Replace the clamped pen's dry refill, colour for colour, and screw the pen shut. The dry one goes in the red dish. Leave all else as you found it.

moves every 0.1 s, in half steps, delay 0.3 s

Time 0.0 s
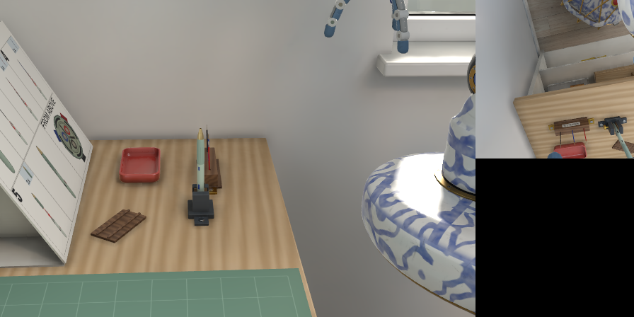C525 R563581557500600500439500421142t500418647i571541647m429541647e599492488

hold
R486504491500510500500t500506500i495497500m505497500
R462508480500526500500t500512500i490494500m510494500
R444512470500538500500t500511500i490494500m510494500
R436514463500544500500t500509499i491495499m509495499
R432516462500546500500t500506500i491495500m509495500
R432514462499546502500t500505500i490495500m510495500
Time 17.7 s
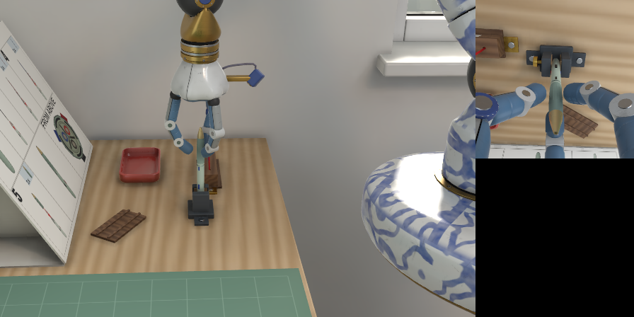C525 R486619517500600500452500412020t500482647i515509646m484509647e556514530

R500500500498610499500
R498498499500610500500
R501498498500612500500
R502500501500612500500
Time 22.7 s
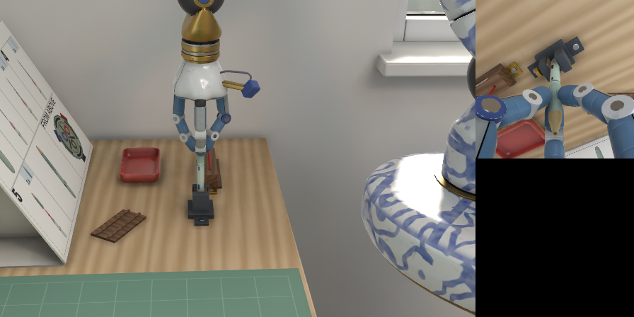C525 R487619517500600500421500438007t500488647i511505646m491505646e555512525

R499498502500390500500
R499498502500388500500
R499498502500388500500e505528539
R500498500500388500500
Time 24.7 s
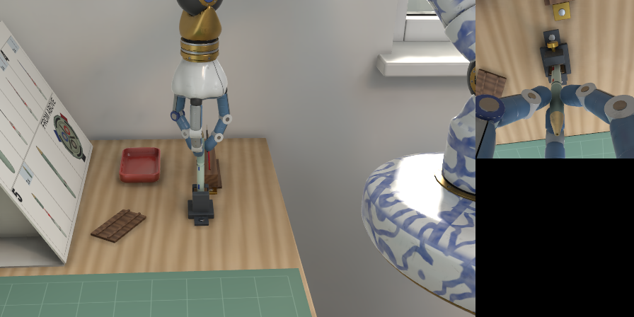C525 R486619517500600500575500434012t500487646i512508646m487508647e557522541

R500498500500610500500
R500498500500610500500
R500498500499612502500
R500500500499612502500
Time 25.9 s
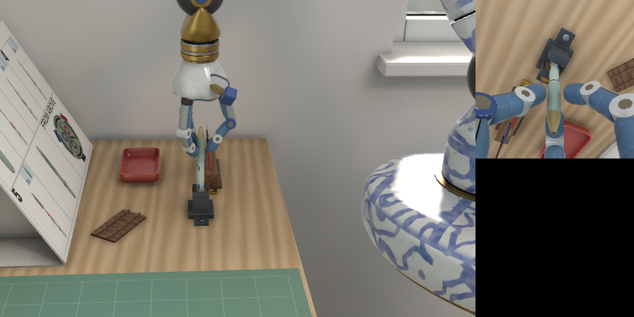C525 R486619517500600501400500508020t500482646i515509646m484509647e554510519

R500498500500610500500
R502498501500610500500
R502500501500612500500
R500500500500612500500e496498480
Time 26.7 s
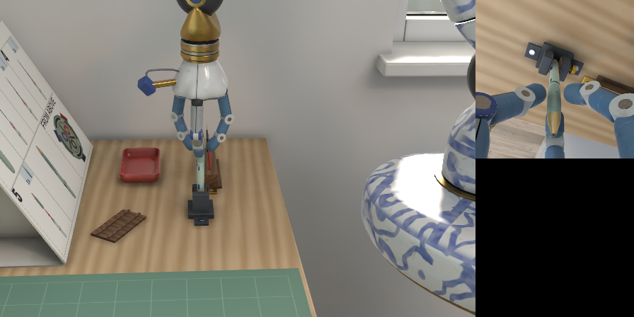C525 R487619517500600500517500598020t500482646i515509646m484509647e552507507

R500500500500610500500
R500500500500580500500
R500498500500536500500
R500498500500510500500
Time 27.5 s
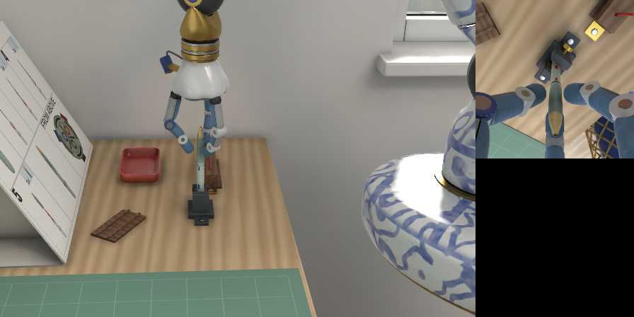C525 R487619517500600500598500519020t500482646i515509646m484509647e550507500

Rt500506500m505497500
Rt500506500i496498500m505497500
R500500500t500506500i496498500m501499500
Rt500502499i498499499m503498498
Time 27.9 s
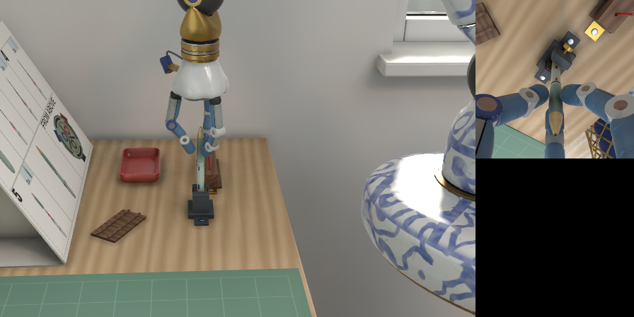C525 R487619517500600500598500519012t500486647i512507647m488507647e550507499

Rt500504497i494497497m507496496
Rt500507495i490494494m512493493
R500500500502470501500t500506496i492495495m510495495
R500500500502426501500m509495495
R500498500500396500500t500506497
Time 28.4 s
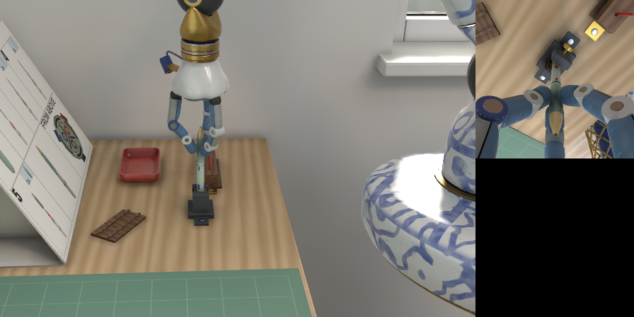C525 R487619517500600500598500519008t500489647i511506647m489506647e550507499

R500498500500388500500t500507497i491495495m511495494e507500531
R500498500500388500500t500508496i490494494m512494493
R499498502500388500500
R499498502500388500500
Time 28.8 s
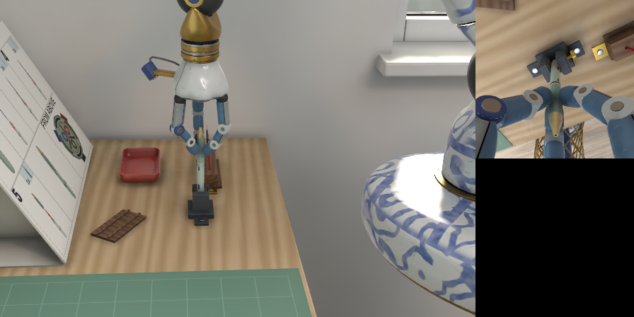C525 R487619517500600500572500569007t500489646i510506646m489506647e551507502

R499498502500388500500
R499498502500388500500
R499498502500388500500
R499498502500388500500
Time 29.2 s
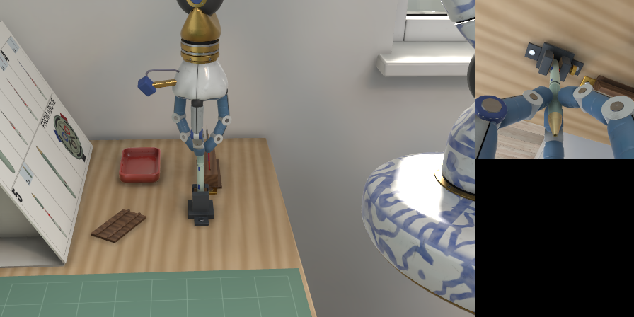C525 R487619517500600500497500600007t500489646i510506646m489505647e552507508

R499498502500388500500t500509496i491494495m513496494e506508535
R499498502500388500500
R497498501500388500500
R498498499500388500500
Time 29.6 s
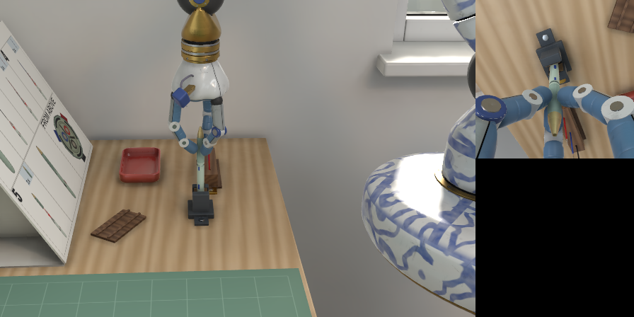C525 R487619517500600501423500564007t500488646i510506646m489505646e553508513

R498498499500388500500
R500498500501388498500
R500498500501390498500
R498498499500388500500e505518539
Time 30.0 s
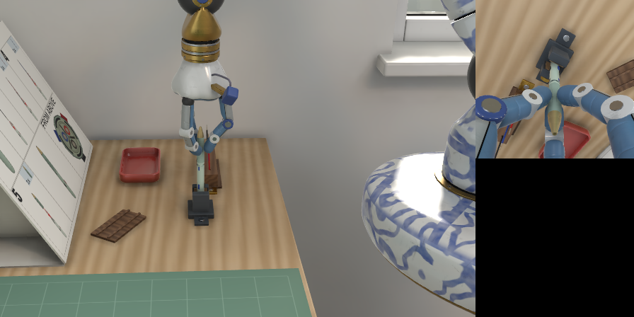C525 R487619517500600500401500485007t500488647i511505646m490505647e555510520

R500500500500388500500i489494494m510495494
R500498500500388500500
R500498500501388498500
R500500500500388500500
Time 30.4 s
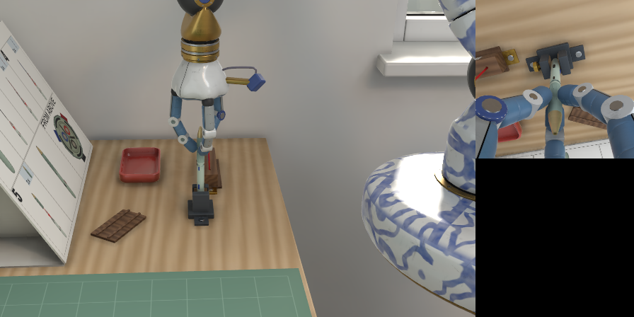C525 R487619517500600500445500417007t500489647i511505646m491506647e556513527

R500498500500388500500
R500498500500388500500e503528539
R500498500501390498500
R499498502500388500500
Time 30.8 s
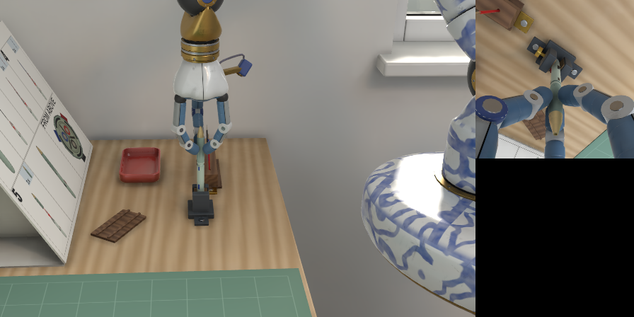C525 R487619517500600500526500403007t500489647i511506647m490506647e557517535

R500498500500388500500
R500498500500418500500
R500498500500462500500
hold
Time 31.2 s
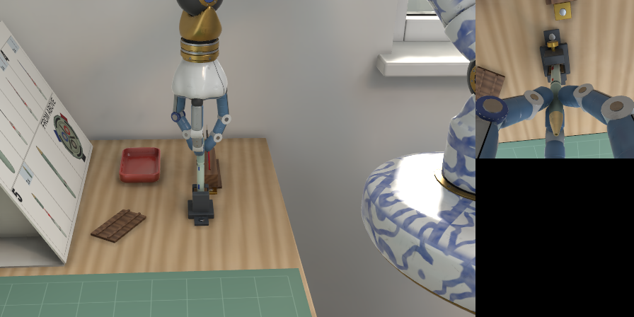C525 R486619517500600500589500454007t500490646i510506646m490506647e557523542

Rt500505497i493495495m509496495
R499498502
hold
Rt500504498i495496497m506497497
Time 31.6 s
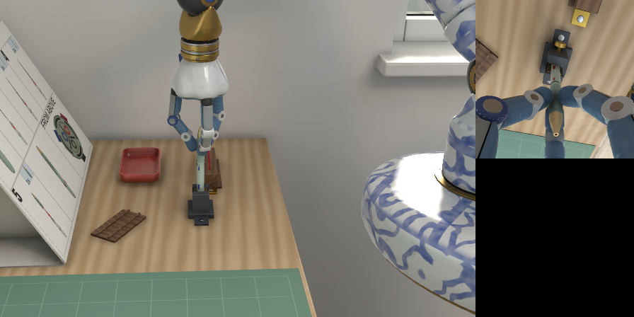C525 R486619517500600500598500480007t500489646i510506646m489506647e557526545

R500498500502506501500t500501499i499499499m502499499
R500498500502522501500t500499500i501500500m499500500e501498498
R500498500500558500500t500498500i501501500m499500500
R500500500498592499500t500498500i501501500m499501500
R500500500500608500500t500497500i502501500m498501499
R500498500499612502500t500495500i504502500m497502499
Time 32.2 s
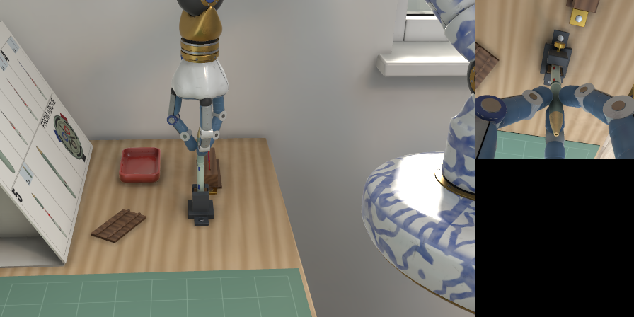C525 R486619517500600501596500473010t500488646i512507646m488507647e557525545

R500498500499612502500
R500500500500612500500i502501500m498501500
R501500498500610500500
R501498498500610500500e497482470
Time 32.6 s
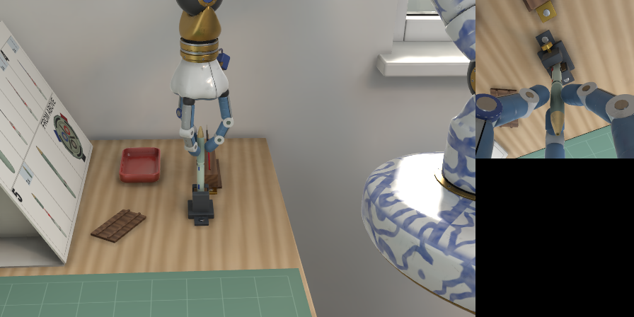C525 R486619517500600500552500414015t500485646i514508646m486508646e557519538

R502498501500610500500
R499500502500610500500
R500500500499610502500
R500500500499612502500
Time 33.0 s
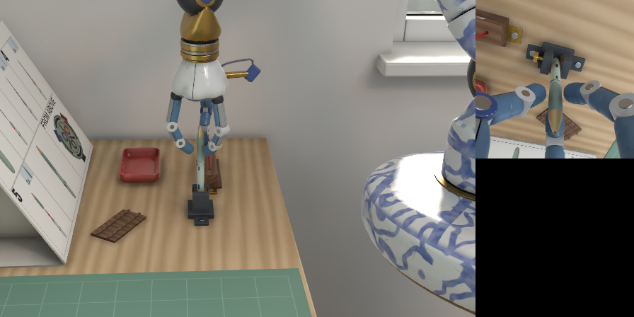C525 R486618517500600500471500404019t500482646i516509646m485509646e556514531

R500498500500612500500
R500498500500610500500
R500500500499610502500
R500500500499610502500
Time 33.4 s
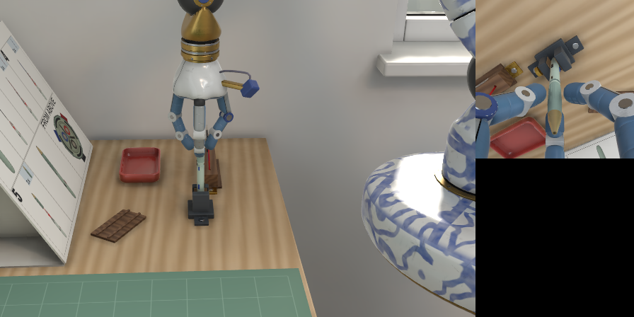C525 R486619517500600500410500457019t500482646i516509646m485509646e555511523

R500500500498610499500
R500500500498610499500e496496480
R500498500500612500500
R502498501500612500500
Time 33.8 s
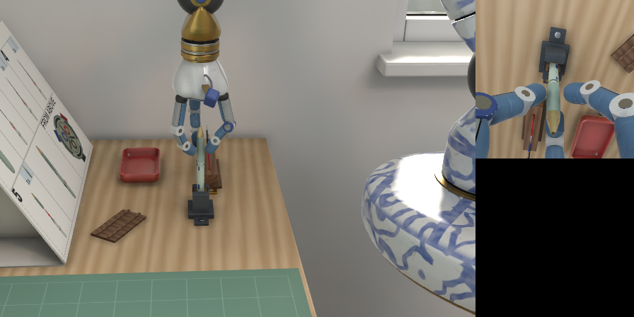C525 R486619517500600501407500538019t500482646i516509646m485509646e554509516

R501500498500610500500
R500500500500610500500
R500500500500610500500
R500500500500610500500
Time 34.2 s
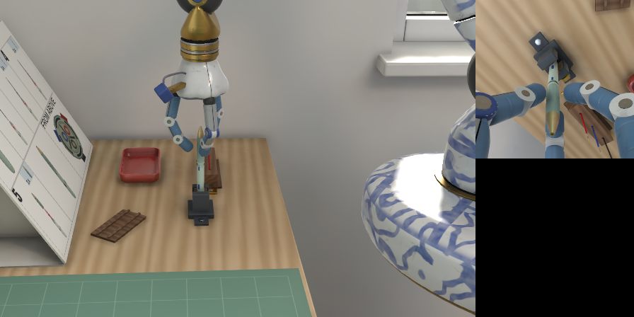C525 R486618517500600500466500594019t500482646i516509646m485509646e553508511

R500500500500610500500
R500498500500612500500
R503500499500612500500
R502500501500600500500e497500482
